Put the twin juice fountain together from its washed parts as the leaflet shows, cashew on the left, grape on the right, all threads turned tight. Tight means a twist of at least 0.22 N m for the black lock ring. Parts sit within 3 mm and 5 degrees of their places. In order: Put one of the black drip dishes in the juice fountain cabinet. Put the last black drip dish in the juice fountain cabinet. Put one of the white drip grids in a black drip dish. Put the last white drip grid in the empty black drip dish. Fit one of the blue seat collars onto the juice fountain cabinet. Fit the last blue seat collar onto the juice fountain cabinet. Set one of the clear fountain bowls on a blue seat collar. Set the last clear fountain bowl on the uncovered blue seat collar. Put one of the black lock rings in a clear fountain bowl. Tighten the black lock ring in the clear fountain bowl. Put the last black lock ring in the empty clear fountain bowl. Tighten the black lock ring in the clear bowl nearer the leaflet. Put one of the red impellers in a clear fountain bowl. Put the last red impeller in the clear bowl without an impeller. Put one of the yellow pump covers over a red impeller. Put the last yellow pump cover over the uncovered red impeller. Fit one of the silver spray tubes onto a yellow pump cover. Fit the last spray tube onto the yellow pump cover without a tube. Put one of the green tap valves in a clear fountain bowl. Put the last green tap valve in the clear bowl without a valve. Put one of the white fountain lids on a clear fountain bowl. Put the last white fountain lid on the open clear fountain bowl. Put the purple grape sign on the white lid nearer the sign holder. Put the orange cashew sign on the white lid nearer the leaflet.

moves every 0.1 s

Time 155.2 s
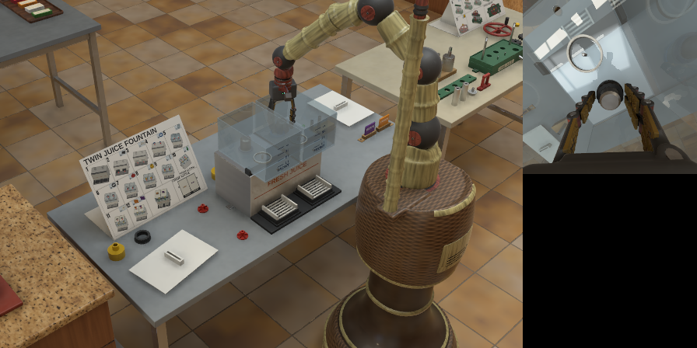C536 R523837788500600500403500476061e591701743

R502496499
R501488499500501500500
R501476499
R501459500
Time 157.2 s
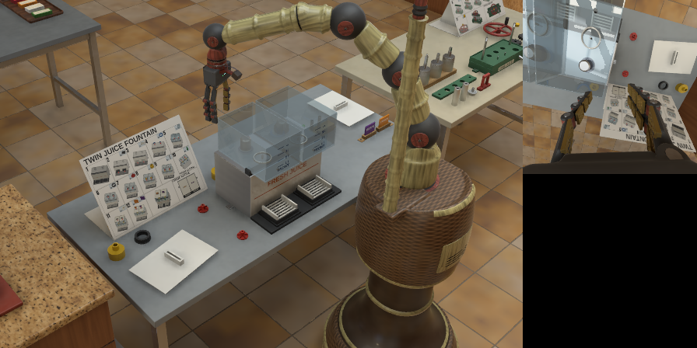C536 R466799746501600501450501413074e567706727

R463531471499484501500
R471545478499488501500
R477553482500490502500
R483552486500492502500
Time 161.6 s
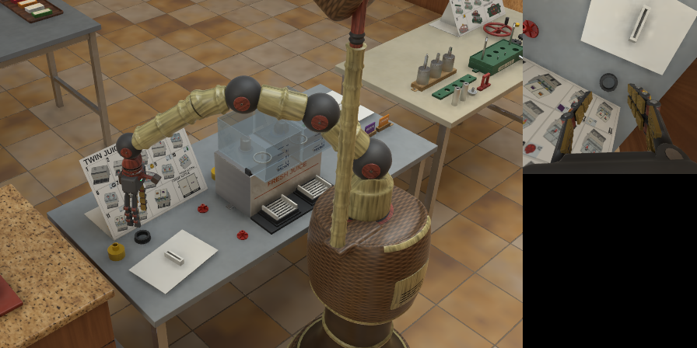C536 R403867691501600500476500403074e493743683

R502532500
R502520500
R501508500
hold
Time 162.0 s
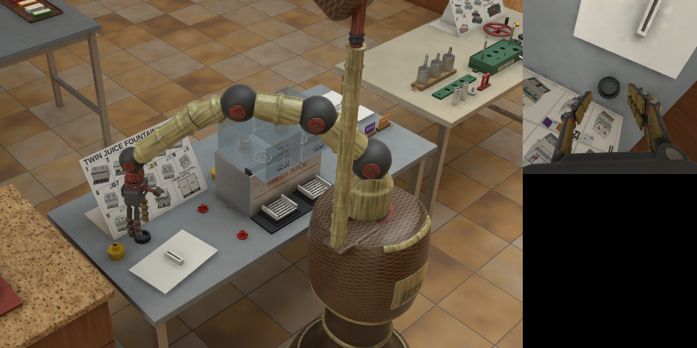C536 R403878691500600500476500403074e491749683

hold
hold
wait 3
R502504501
R502510502500499500500
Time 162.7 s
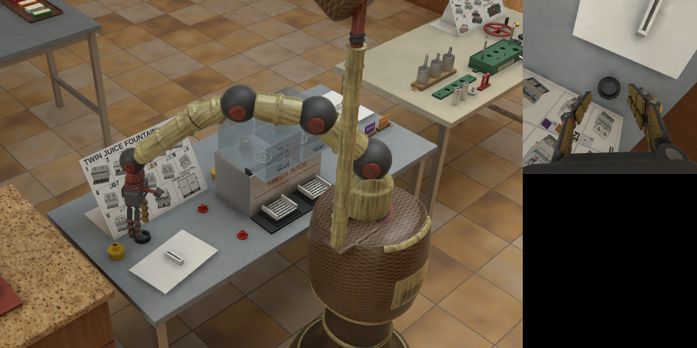C536 R403879691500600500476500403074e491749683

R502516502
R501517501
R502515500
R502510500
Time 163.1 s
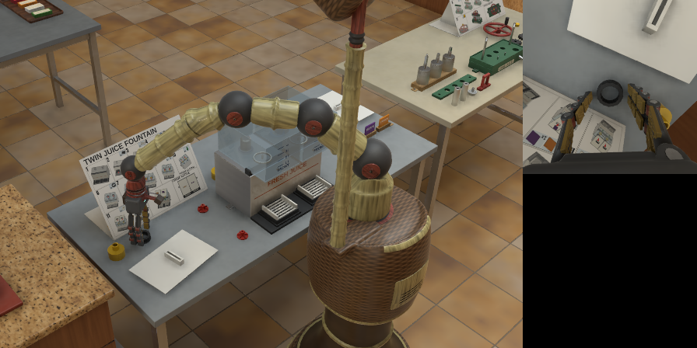C536 R403887692500600500477500403074e489755684

R501503500
R501499500
hold
R502498500500500500472
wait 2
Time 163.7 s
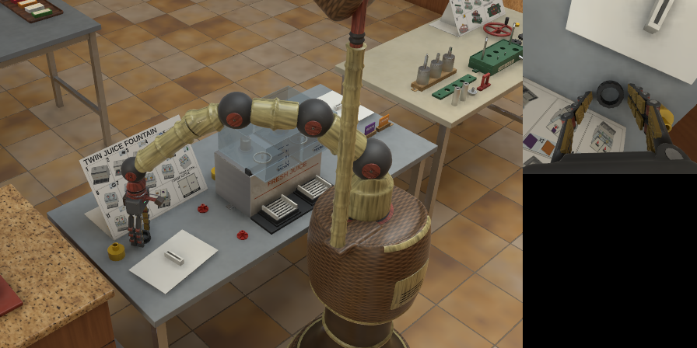C536 R403888692500600500477500403073e488755684

hold
hold
hold
hold
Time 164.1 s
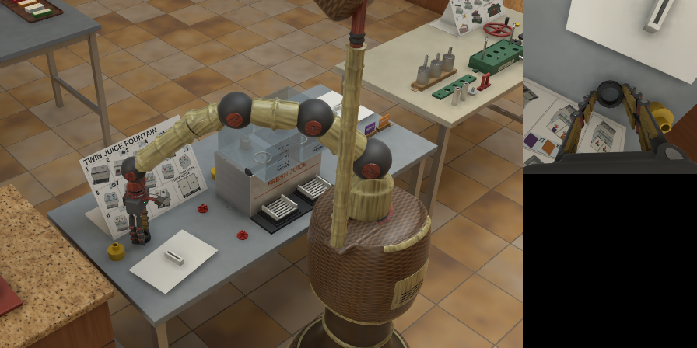C536 R403888692500600500477500403053e488755684

hold
hold
R501498500500500501490
hold
hold
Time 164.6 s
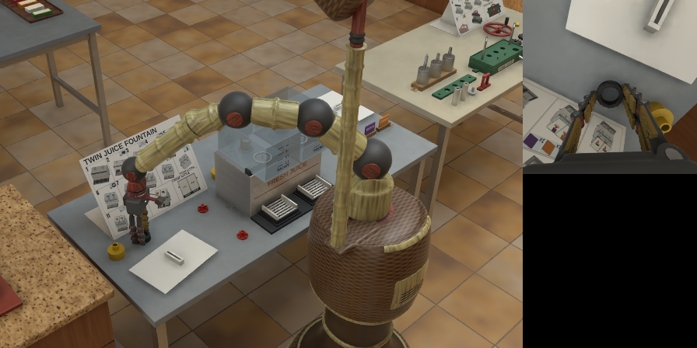C536 R403888692500600500477500403053e489755684

hold
hold
hold
R501488500
R502476500
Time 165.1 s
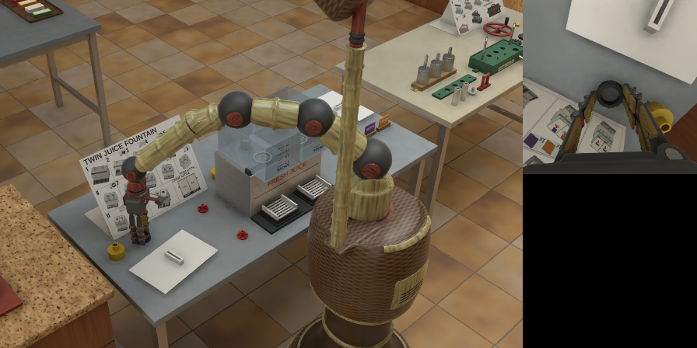C536 R403887692500600500477500403053e489754684

R506460503500496500500
R513451507500492499500
R521446515500485499500
R529447521500478499500
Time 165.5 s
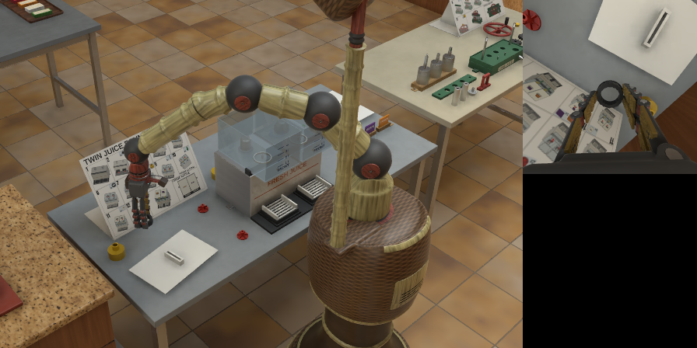C536 R408868695499600500489500401053e496739685

R534451525500474499500
R536453527500472499500
R538455528500472499500
R538454528501471499500
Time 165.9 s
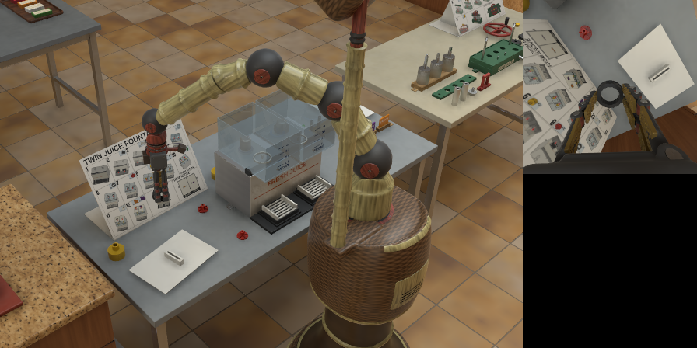C536 R422848706498600499529500404053e511721690

R538454527501471499500
R538454527501471498500
R538455528501471498500
R537455528500471499500
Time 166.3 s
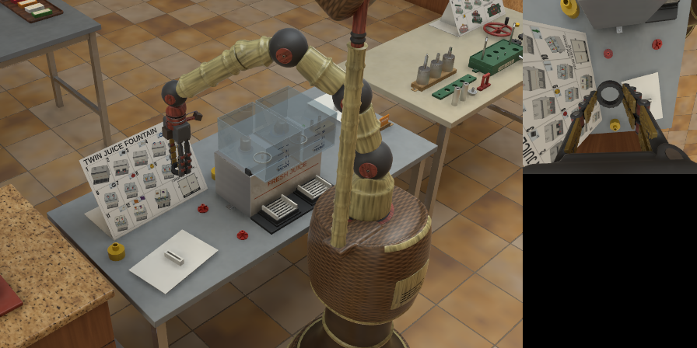C536 R438830718499600500567501425053e527707692

R538454528500471499500
R538454528501471499500
R538454528501471499500
R538455528501471498500
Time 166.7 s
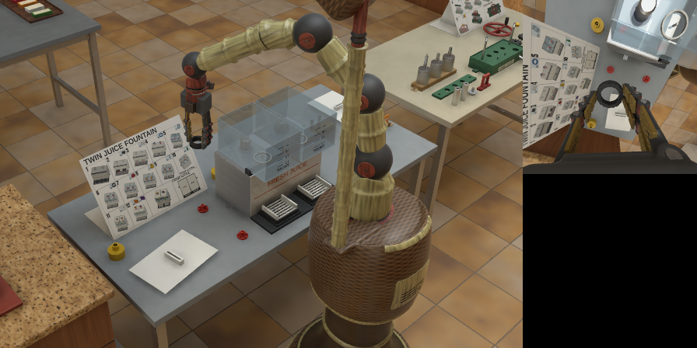C536 R453811730499600500592501460053e543697693

R540459530501469498500
R542464531501467499500
R546472534500465499500
R549479536500462499500
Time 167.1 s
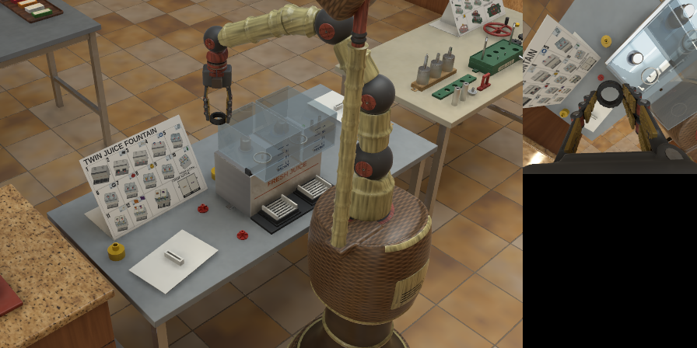C536 R471796743499600500600501507053e557691693

R551488538501461499500
R549498536501463499500
R535521525501474499500
R518543513501486499500
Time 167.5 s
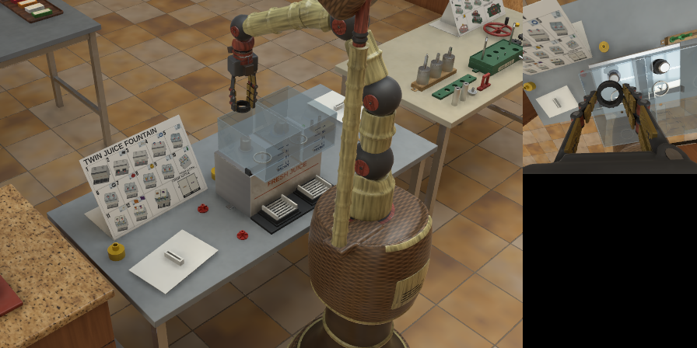C536 R489797757499600499584502554053e565689694

R507552505501494498500
R502546502
R502533500
R503521499
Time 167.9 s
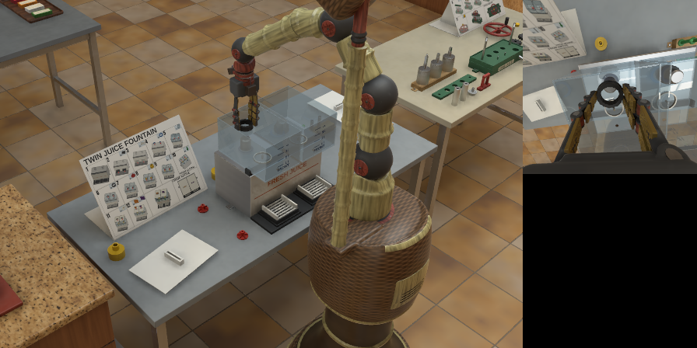C536 R490817758501600500581499559053e559694699

R503509499
hold
hold
hold
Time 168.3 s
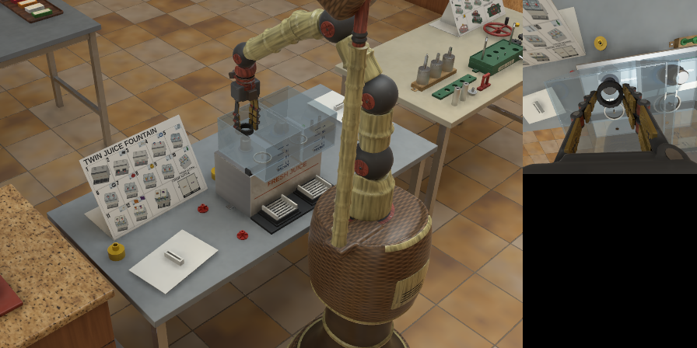C536 R491819758500600500581500559053e559694700

hold
hold
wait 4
R501504501
R501511501
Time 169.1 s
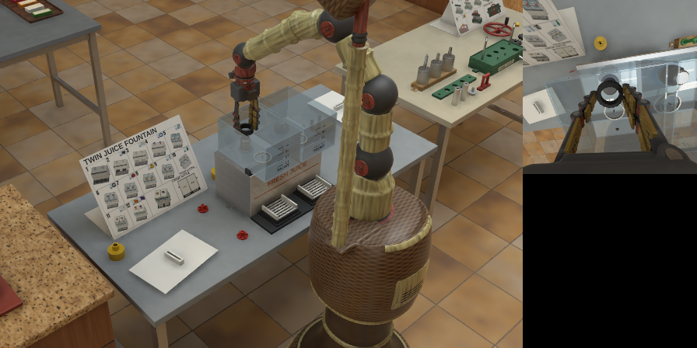C536 R491820758500600500581500559053e558694700

R501516500
R501518500500500501500
R502518500
R502517500
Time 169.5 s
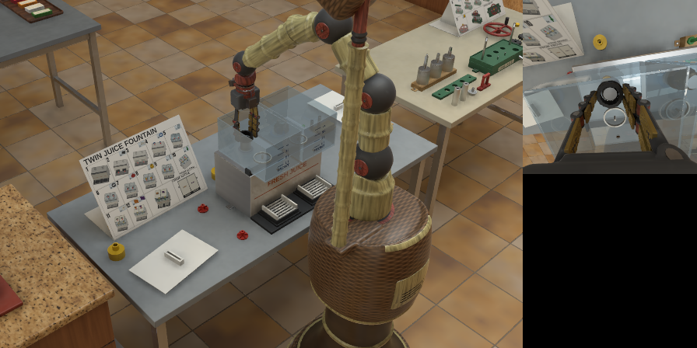C536 R491828758500600500581500559053e555697703

R501514500
R501510500
R501504500
hold
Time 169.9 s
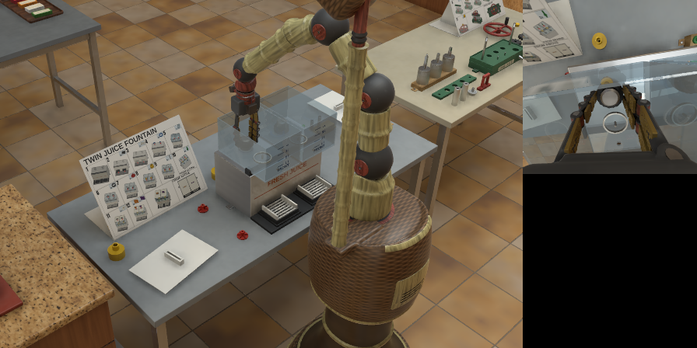C536 R491833758500600500581500559053e554698705

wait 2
R501500500
R501501500
R501502500
R501502500
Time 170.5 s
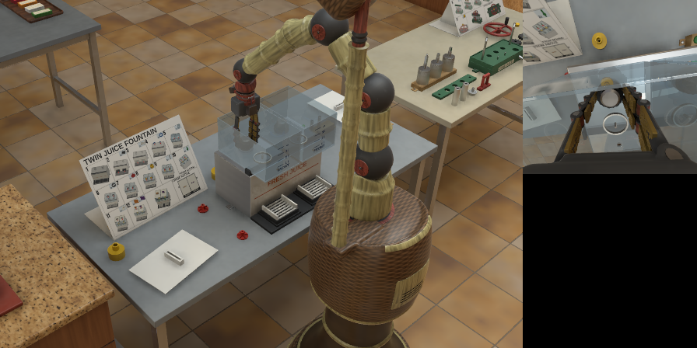C536 R491834758500600500581500559053e553699705

R501502500
R501503501
R501503501
R501498500500500500500
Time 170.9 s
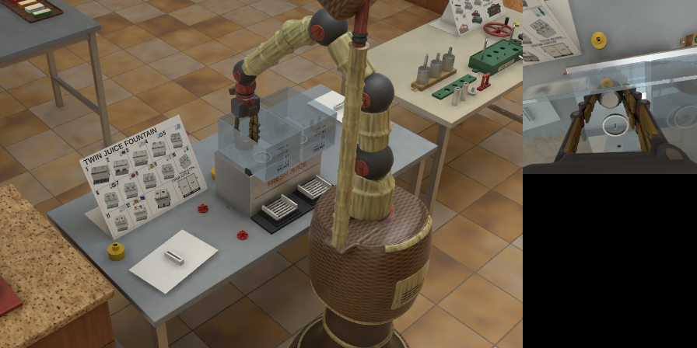C536 R491835758500600500581500559053e552699705

hold
hold
hold
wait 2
R501498500500521501500
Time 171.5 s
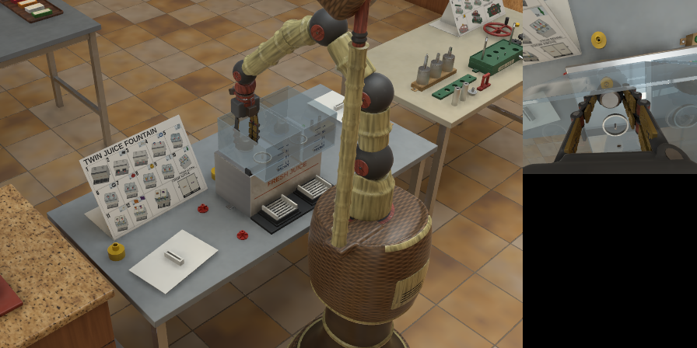C536 R491835758501600500581500559053e552699705

R501499500500542501500
R501499500500550501500
R501499500500550501500
R501499500500550501500
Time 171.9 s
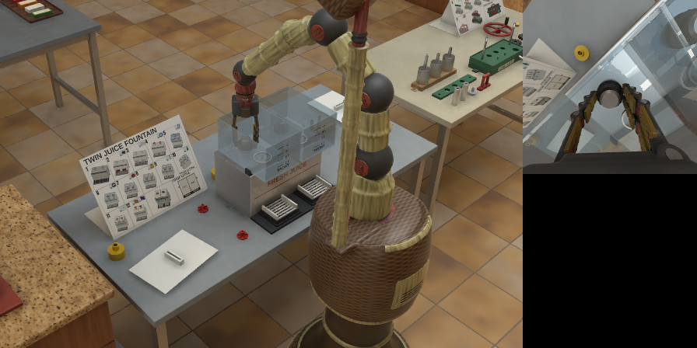C536 R491835758500600500600500495053e552699705

R501499500500550501500
R501499500500550501500
R501499500501550501500
R501499500501550501500
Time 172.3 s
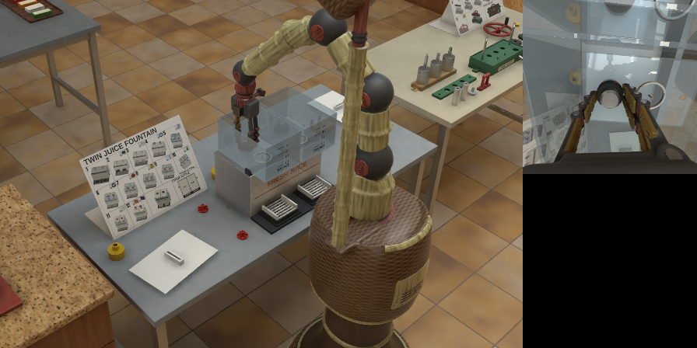C536 R491836758501600500570500428053e552699705

R501499500500550501500
R501499500500550501500
R501499500501550501500
R501499500501550501500
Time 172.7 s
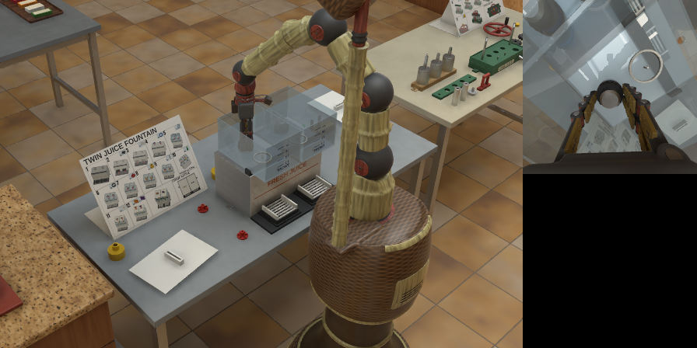C536 R491836758501600500502500400053e552700706

R501499500501550501500
R501499499501550501500
R501499499501550501500
R501499499501550501500
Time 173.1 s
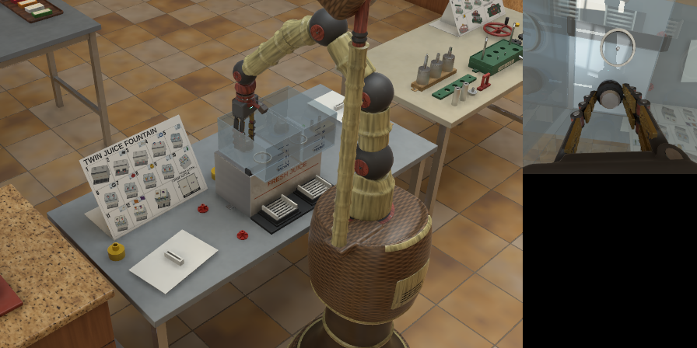C536 R491836758500600500434500425053e552699706

R501499499500550500500
R501499499500550500500
R501499499500547500510
R500499499500529500507
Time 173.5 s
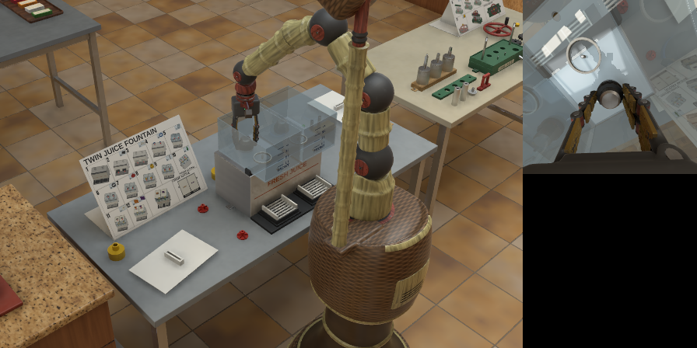C536 R491836758500600500401500489053e552699706

R500499499500510500500
hold
hold
R502498500
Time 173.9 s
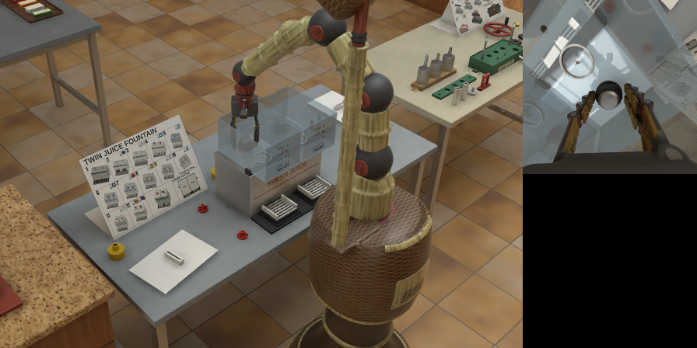C536 R490836758501600500400501498060e552700706

R503498500500497500500
R502498500500480500500
R502498500500461500500
R501498500500452500500
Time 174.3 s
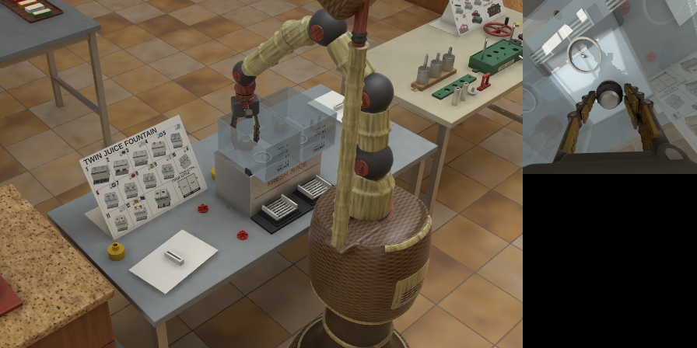C536 R491836758501600500405501469060e552699705

R501499500500451500500
R501499500500451500500
R502498500500451500500
R502498500500451500500
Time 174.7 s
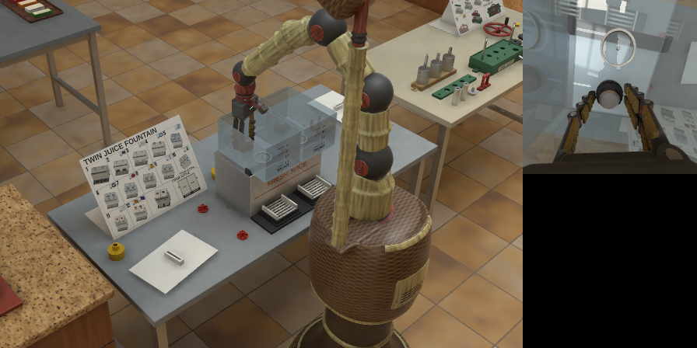C536 R491836758501600500450500413060e552699706

R501498500500451500500
R501499500500451500500
R501499500500455500486
R502499500500472500500
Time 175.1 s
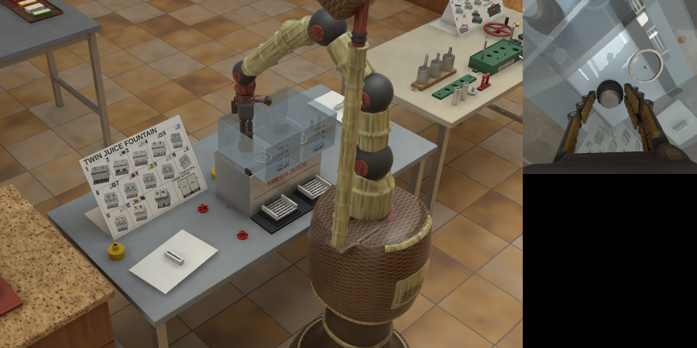C536 R491836758501600500519500402060e552700706

R502498500500490501500
hold
R501498500500500500500
hold
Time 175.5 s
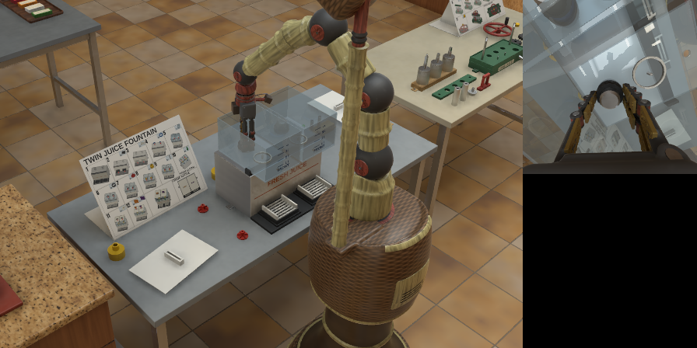C536 R491836758500600500528500404053e552699706

R501498500500503500500
R501498500500520500500
R501499500500539500490
R501499500500548501500
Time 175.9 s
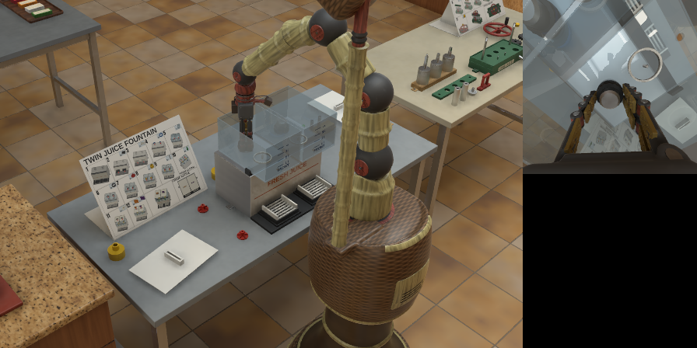C536 R491836758501600500499500400053e552699706

R501499500500549501500
R501499500500549501500
R501499500500549500500
R501499500500549500500
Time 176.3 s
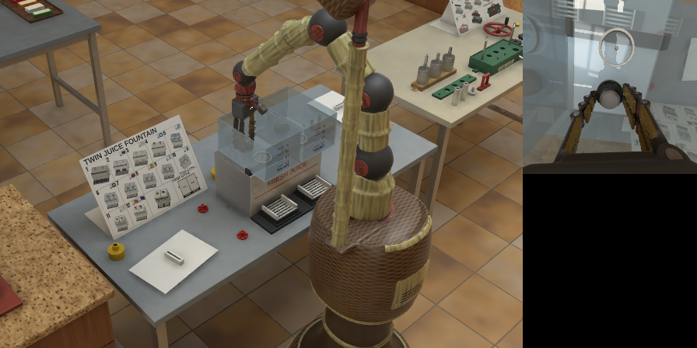C536 R491836758501600500432500426053e552700706

R501499500500549501500
R501499500500549501500
R501499500500546501510
R501499499500529501507
